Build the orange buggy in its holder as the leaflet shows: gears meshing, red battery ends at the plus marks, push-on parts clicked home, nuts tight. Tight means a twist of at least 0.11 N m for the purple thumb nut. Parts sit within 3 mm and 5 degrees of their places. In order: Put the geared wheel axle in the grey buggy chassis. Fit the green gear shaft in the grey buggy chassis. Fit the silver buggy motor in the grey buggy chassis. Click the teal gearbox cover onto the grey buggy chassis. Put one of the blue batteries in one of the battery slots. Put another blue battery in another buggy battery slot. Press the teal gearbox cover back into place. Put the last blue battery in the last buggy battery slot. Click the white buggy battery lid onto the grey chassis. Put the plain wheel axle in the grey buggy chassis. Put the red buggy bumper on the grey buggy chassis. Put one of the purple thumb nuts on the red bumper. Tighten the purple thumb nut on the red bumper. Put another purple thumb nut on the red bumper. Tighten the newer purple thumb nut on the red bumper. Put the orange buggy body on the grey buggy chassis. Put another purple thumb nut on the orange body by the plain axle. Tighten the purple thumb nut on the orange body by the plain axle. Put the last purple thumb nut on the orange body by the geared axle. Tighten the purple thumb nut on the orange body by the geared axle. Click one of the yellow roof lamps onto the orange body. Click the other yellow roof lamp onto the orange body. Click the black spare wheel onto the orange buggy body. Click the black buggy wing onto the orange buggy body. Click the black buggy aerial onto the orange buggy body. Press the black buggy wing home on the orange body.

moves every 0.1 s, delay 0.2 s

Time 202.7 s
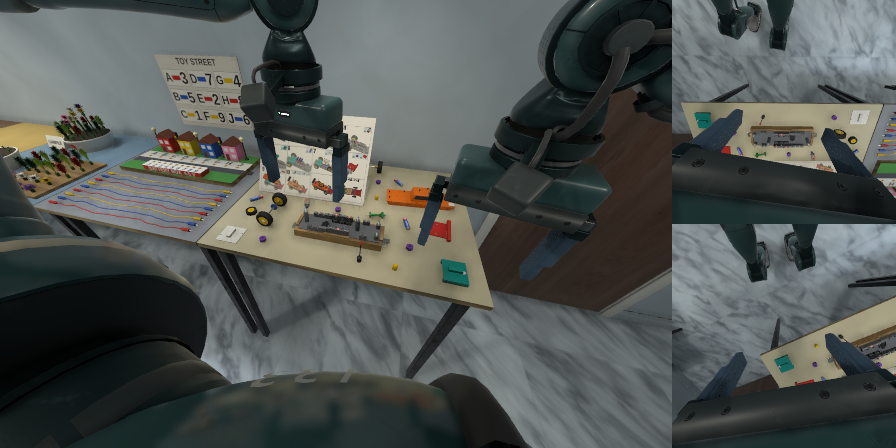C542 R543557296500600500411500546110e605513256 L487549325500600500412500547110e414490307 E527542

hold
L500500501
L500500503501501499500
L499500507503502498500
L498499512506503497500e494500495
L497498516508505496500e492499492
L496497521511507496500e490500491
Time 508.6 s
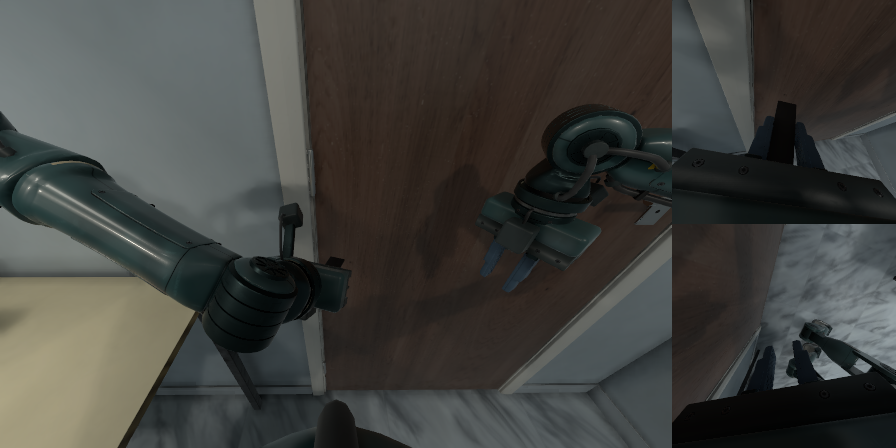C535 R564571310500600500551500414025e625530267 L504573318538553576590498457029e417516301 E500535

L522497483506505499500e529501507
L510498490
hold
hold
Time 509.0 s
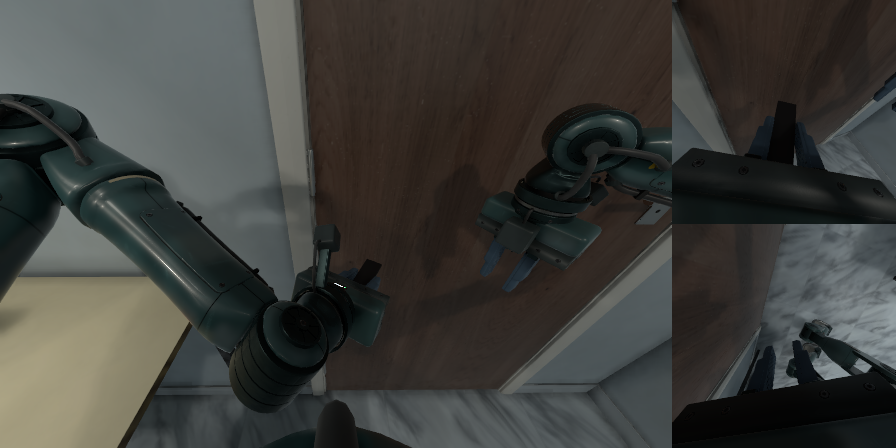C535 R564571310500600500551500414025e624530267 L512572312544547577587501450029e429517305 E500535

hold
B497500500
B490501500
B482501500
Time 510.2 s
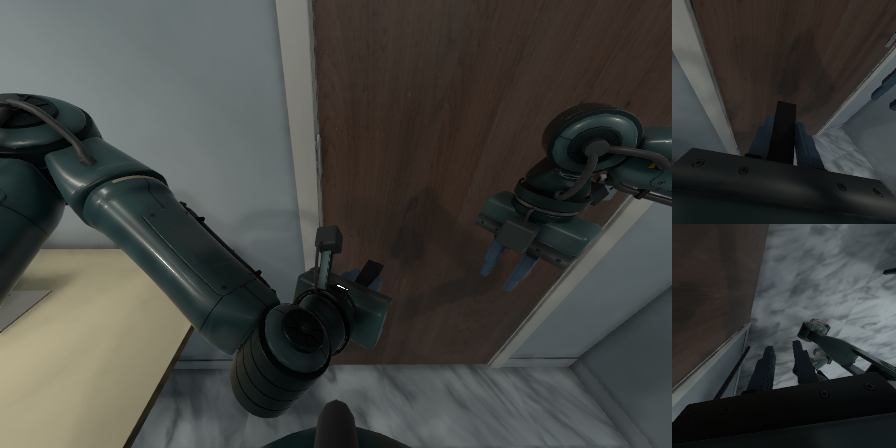C535 R564571310500600500551500414025e624530267 L512572312544547577587500450029e428517304 E500535

B431505500
B429505500
B428505500
B428505500
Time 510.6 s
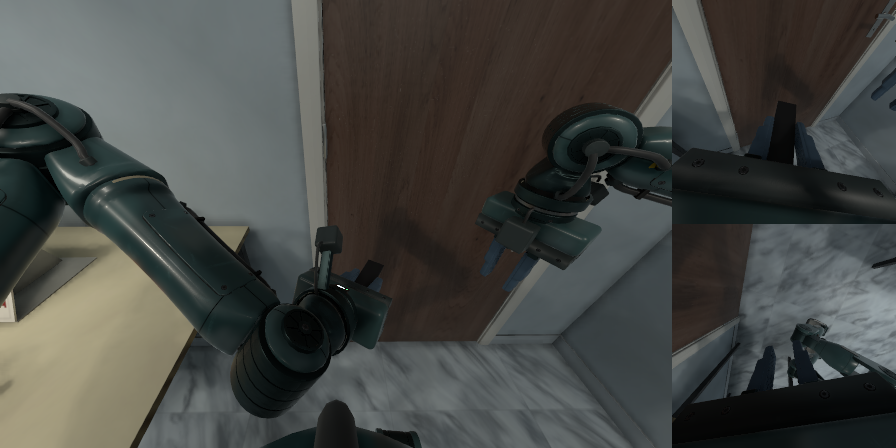C535 R564570310500600500551500414025e625530271 L512572312544547577587500450029e429517309 E500535

B429506499
B431506499
B433505500
B437504500
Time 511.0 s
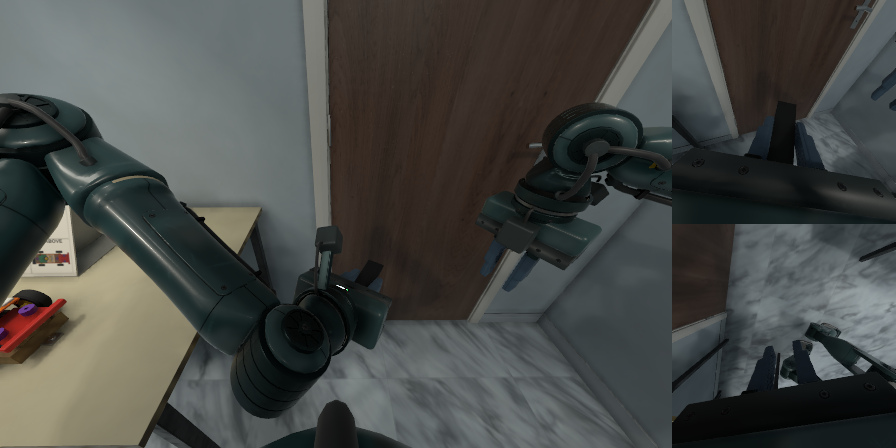C535 R564570310500600500551500414025e624530267 L512572312544547577587500450029e429517305 E500535

B441504500
B446504500
B451504500
B458504500
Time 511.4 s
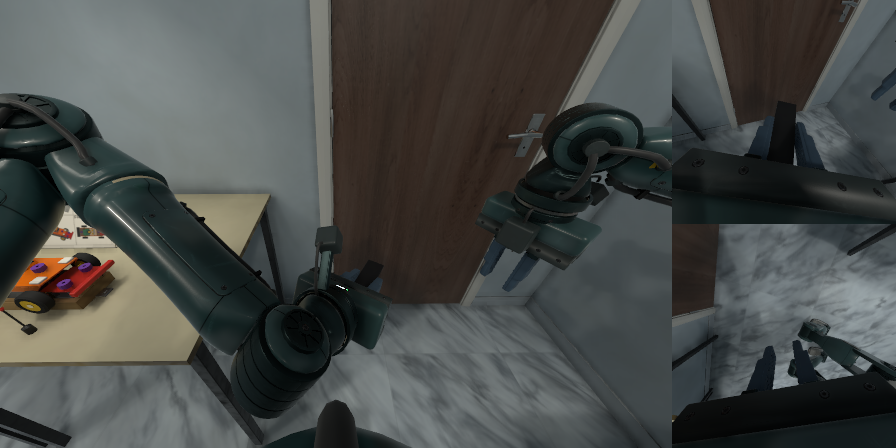C535 R564570310500600500551500414025e625530270 L512572313544547577587501450029e429517307 E500535

B465503500
B472502500
B480501500
B488501500
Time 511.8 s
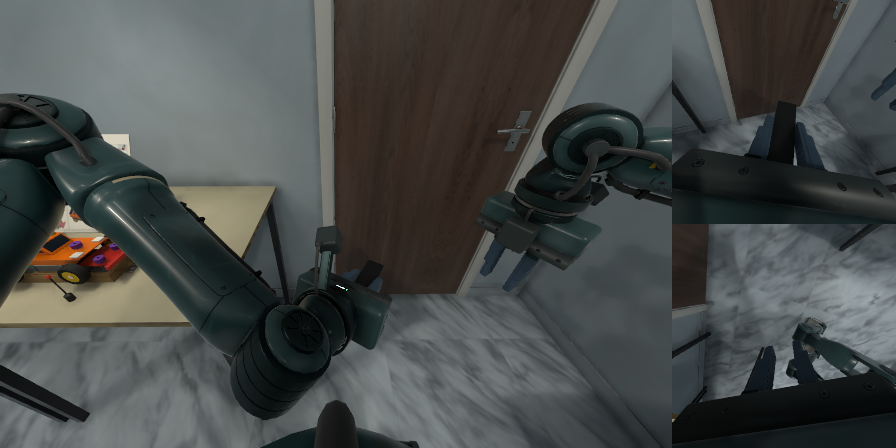C535 R564570310500600500551500414025e624530267 L512572312544547577587501450029e429517305 E500535

hold
B500501500
B502503501
B502506503
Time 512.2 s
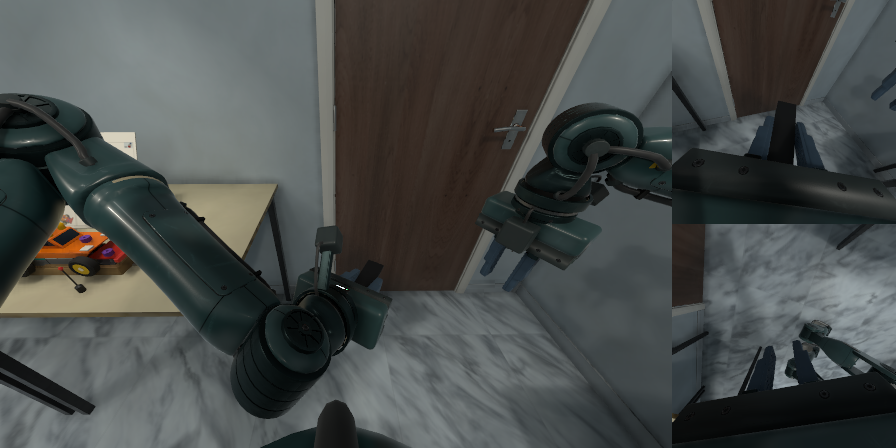C535 R564570310500600500551500414025e624530267 L512572312544547577587500450029e428517305 E500535

B503508504
B504510505
B505513506
B506515507
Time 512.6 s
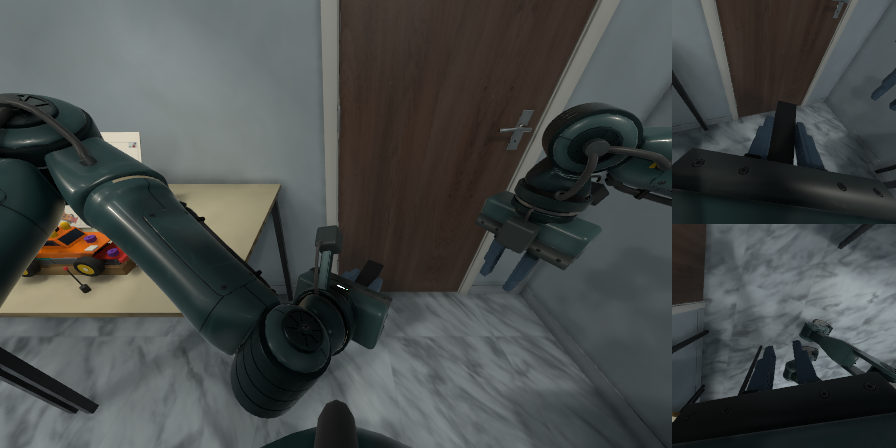C535 R564570310500600500551500414025e624530267 L512572312544547577587501450029e428517305 E500535

B507517508
B509519509
B510521510
B510523511
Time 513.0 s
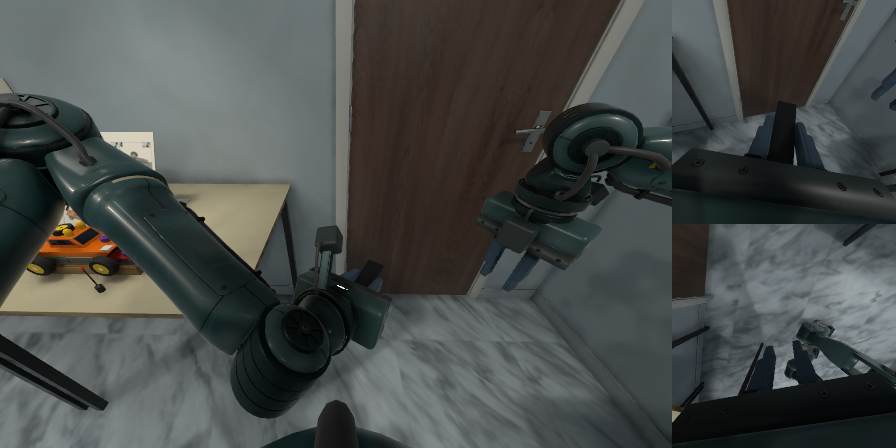C535 R564571310500600500551500414025e624530267 L512572313544547577587501450029e428517305 E500535

B510525512
B511526513
B513528513
B513530514
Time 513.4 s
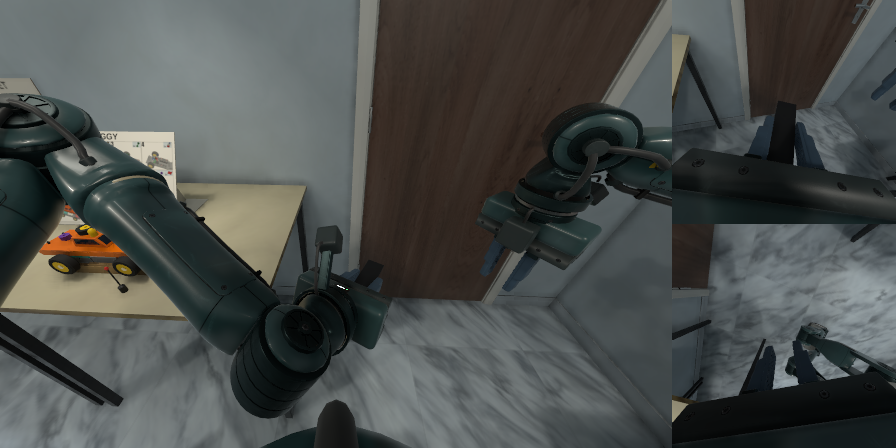C535 R564570310500600500551500414025e626530266 L512572312544547577587500450029e430517304 E500535

B514532515
B514533516
B515534516
B515536517
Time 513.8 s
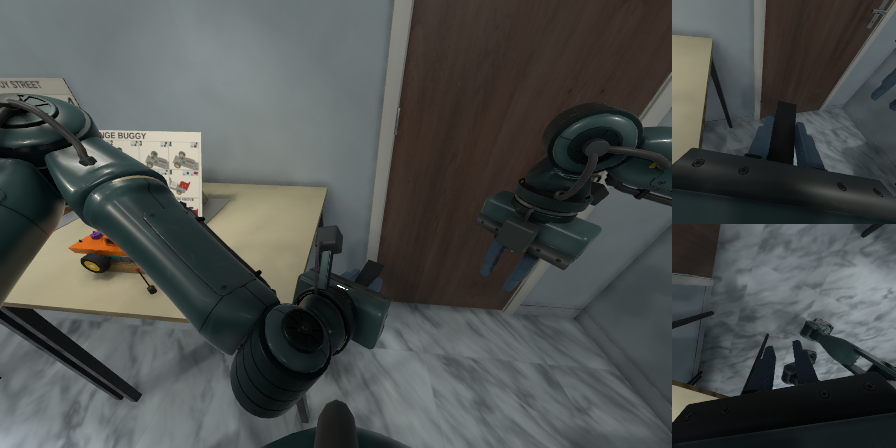C535 R564570310500600500551500414025e624530267 L512572312544547577587500450029e428517305 E500535

B516537518
B516538518
B517538518
B517539519
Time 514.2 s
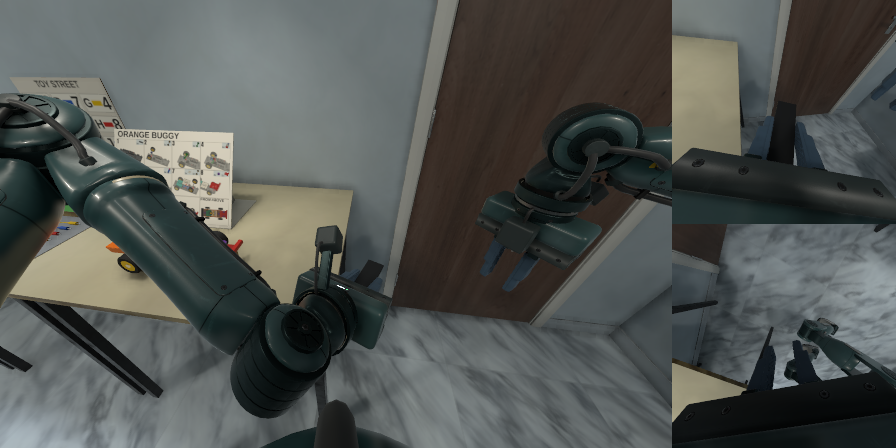C535 R564570310500600500551500414025e624530267 L512572312544547577587500450029e428517305 E500535

B517540519
B517541519
B518541520
B518541520
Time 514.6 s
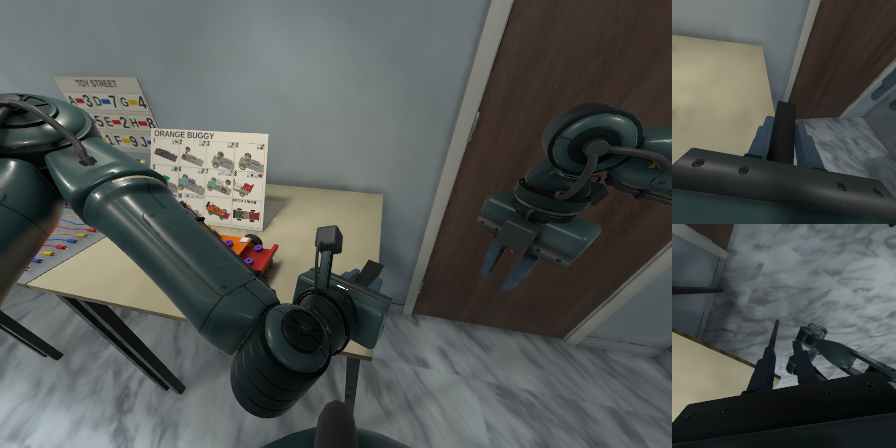C535 R564570310500600500551500414025e627530265 L512572312544547577587500450029e431517304 E500535

B518541520
B517541519
B517541520
B518541520
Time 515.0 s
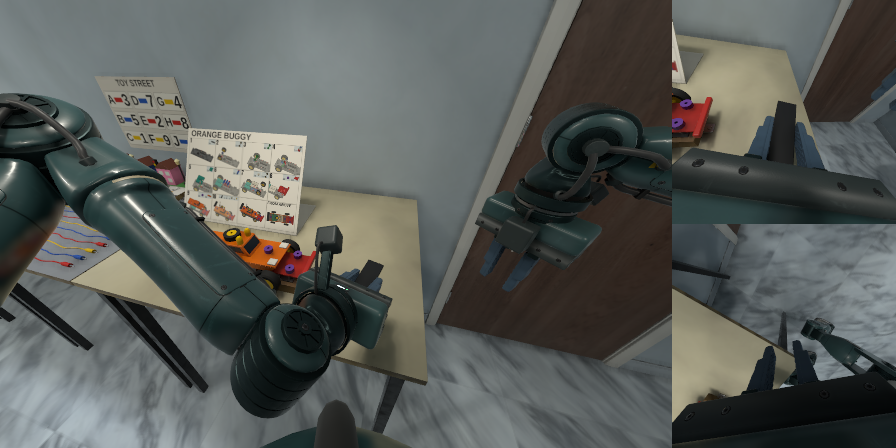C535 R564570310500600500551500414025e624530267 L512572312544547577587500450029e428517305 E500535

B518541519
B517540519
B517539519
B517538518
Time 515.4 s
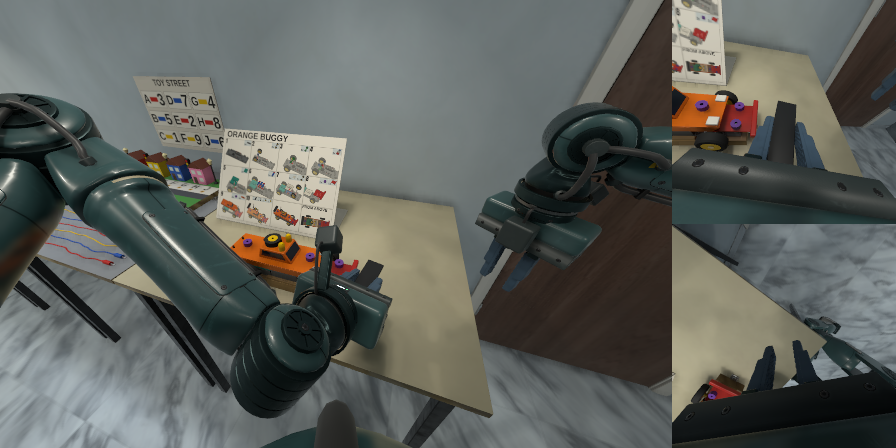C535 R564570310500600500551500414025e624530267 L512572312544547577587500450029e428517304 E500535

B516538518
B516537517
B515536517
B515534516
